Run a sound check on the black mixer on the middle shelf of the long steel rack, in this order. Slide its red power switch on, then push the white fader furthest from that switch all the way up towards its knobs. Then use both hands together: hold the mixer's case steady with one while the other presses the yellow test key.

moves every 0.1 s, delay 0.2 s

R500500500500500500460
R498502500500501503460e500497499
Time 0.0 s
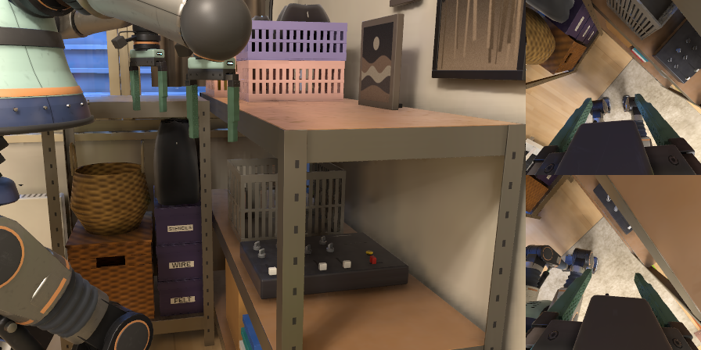C511 R477526477500600500585500447080e486481408 L430519558501600500585499447080e361467579

R494505501500502507460e501493498 L501500499
R491508501499504510460e502493499 L502500498499500499500
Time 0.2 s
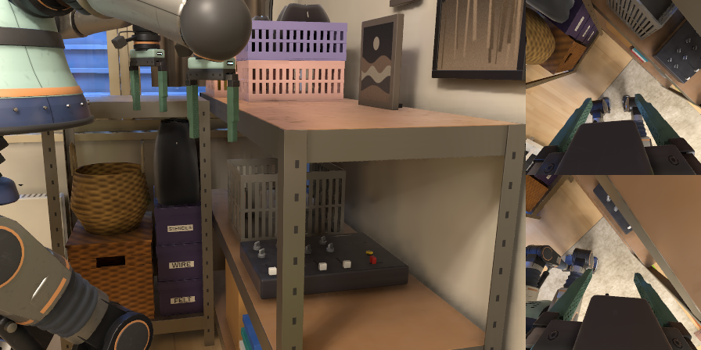C511 R477526477500600501584500446074e486481408 L430519558501600500585499447080e361467579

R488509501499505513460 L503501497499500498500
R485510502500506516460 L503501497499500498500
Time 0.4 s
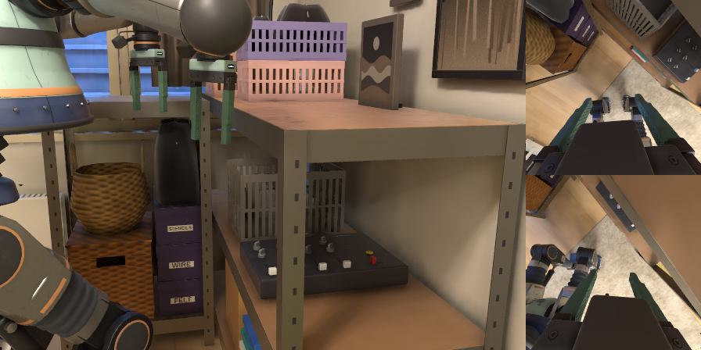C511 R476528478494600500583506445056e486480407 L430519557501600500585499447080e361467579

R484509503501506516460 L504500496499499498500
R482508502501507516467 L504500496498499498500
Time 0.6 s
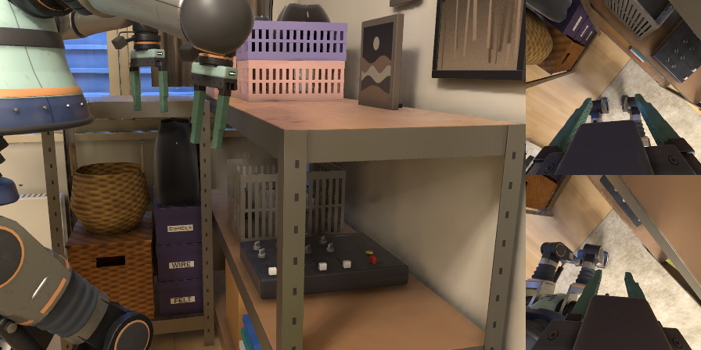C511 R473530478483599500580514441038e486479407 L431519557502600499585497447080e361467579

R480507502502508516500 L505500496498500498500
R479507501503509515500 L505500495498500497500
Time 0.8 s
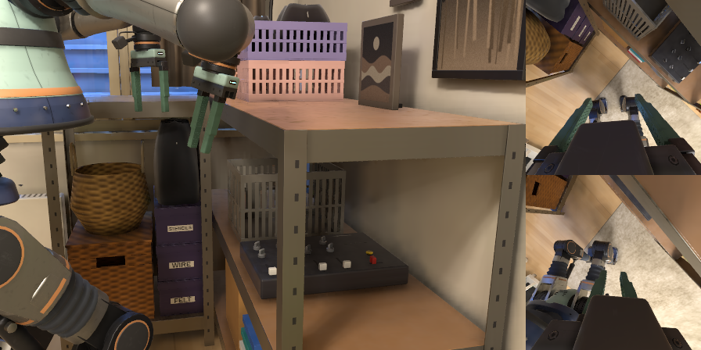C511 R469532478472596501575523438020e485481407 L432519556504600498585496448080e361468579

R479508501504510513500 L506501493498499497500
R481510503506512511500 L507501493497499496500
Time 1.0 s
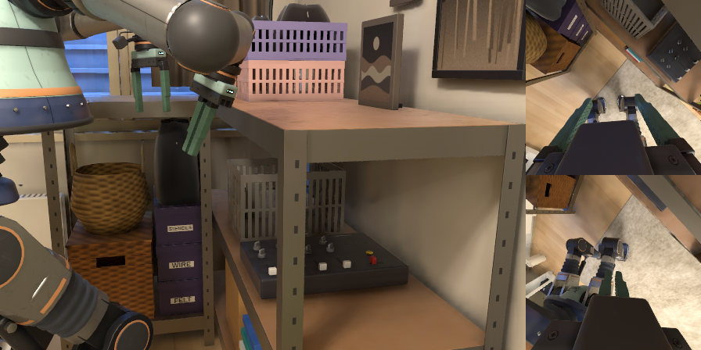C511 R465533479460592505567533434002e482485405 L433519555506600497585494448080e361468579

R485512505507513509500 L508501493497499496500
R488515507508514507500 L508501493497500496500
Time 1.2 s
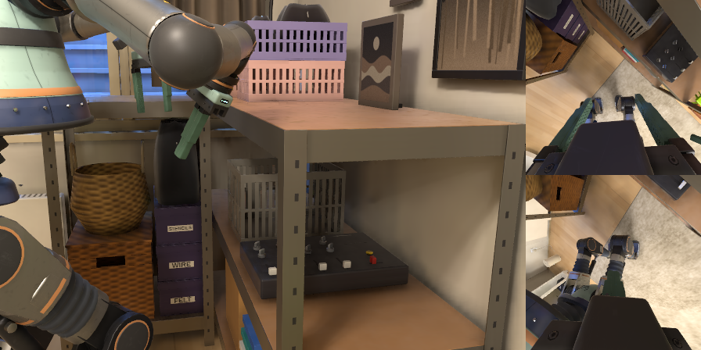C511 R460535479452587511558541430000e477490403 L434520554508600495585491449080e361469578

R492516509508514504500e462521490 L508501492497500496500
R495517510507514502500e463519493 L508501492497499495500
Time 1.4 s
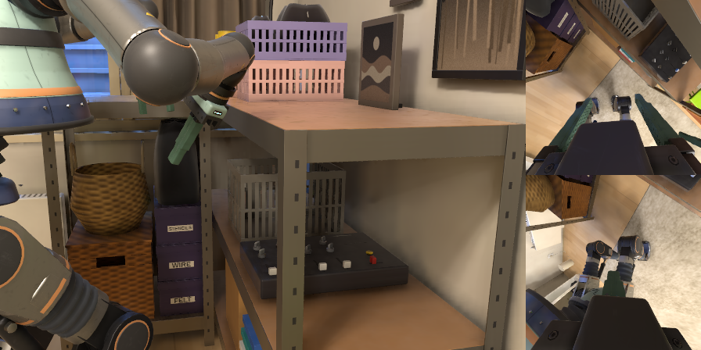C511 R457538480449583521548549427000e470494399 L436520552511599493585487449080e361470578

R496516511507513501500 L508500493498499496500
R497514510506511500500 L507500494498499497500
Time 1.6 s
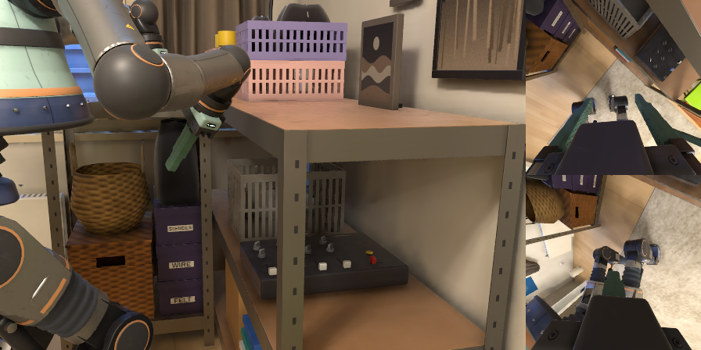C511 R456542482449580532539554425000e462499397 L437520550514599491585483450080e361471578

R498512509505510499500 L506501494498500497500
R498510508504509499500 L504501495498500497500
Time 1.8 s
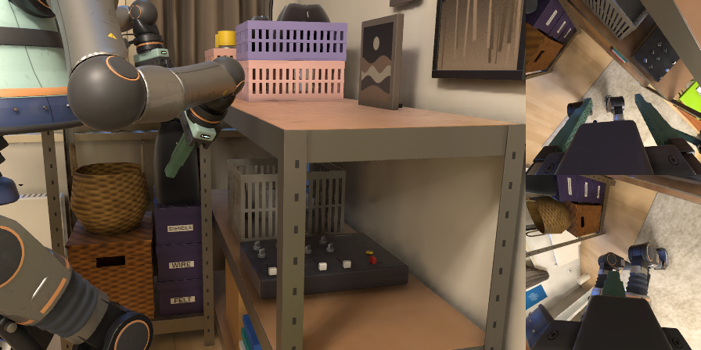C511 R455545484452578540531558425000e455502396 L439520549517598490585480451080e361472578

R498508507504507499500 L503500496498500498500
R499505505503505499500 L503500498
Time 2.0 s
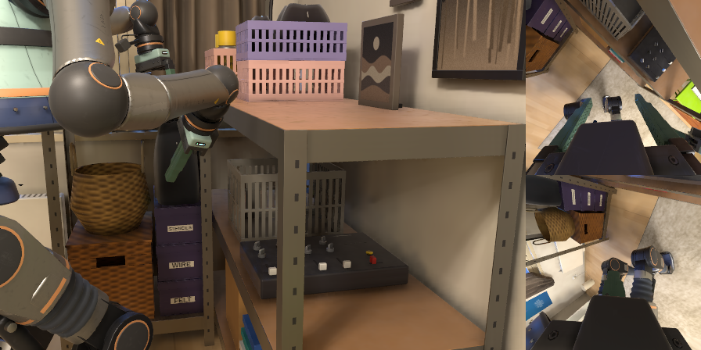C511 R454548486455577546526561425000e450503395 L440520548519597488584477451080e362473578

R500502502 L502500499500500499500
hold
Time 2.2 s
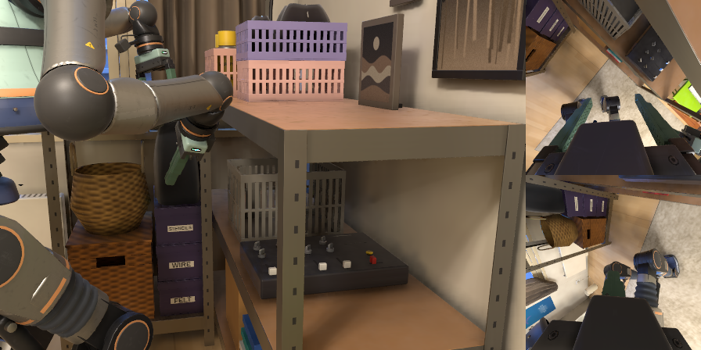C511 R454549488458576550523563426000e446504395 L441520547521597487584476451080e361473578

L499500500
hold
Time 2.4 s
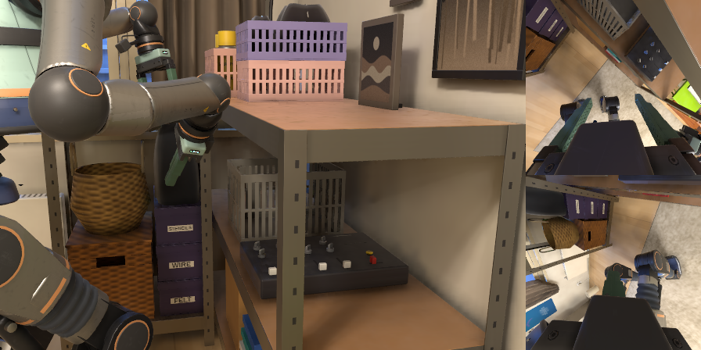C511 R454549488459575551522563426000e444505394 L441520547521597487584475451080e362473577

R500501500 L500502500
R500505500e501505500 L500505500e500504500
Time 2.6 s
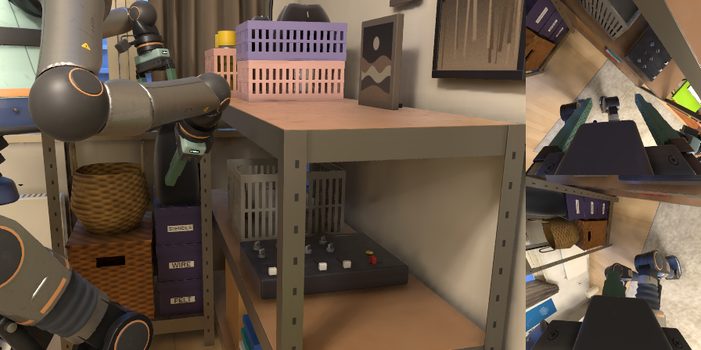C511 R454549488459575551523563426000e444505394 L441520547521597487584475451080e361473578

R500510500e501511500 L500510500e500509500
R500514500e501516500 L500514501e500514500
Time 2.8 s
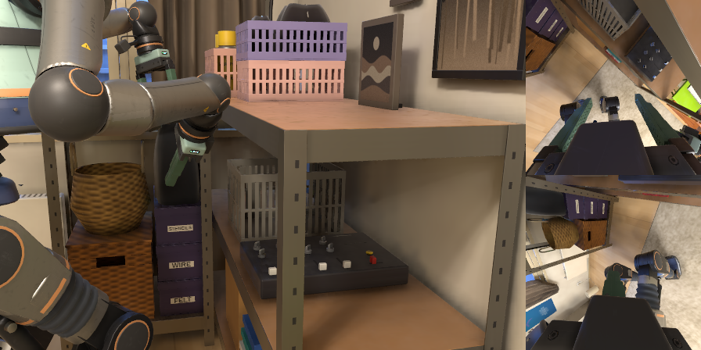C511 R454550488459575551523563426000e444505394 L441521547521597487584475451080e361474578

R500518500e501519500 L500518500e500518500
R500522500e500522501 L500522500e500522500
